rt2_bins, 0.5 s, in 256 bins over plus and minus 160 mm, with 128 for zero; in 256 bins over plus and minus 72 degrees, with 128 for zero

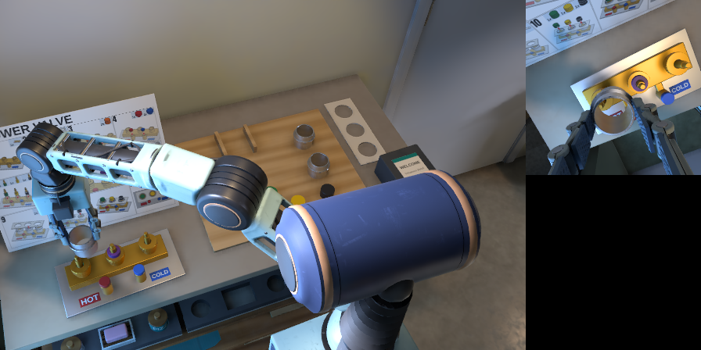R 435 467 177, 0 -1 -100, -17 -99 1, 51. Base. Camera -262 390 1193, 55 -27 -79, -39 -92 5

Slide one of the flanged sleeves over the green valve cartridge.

0 125 145 96 128 128 128 172 128 128 128
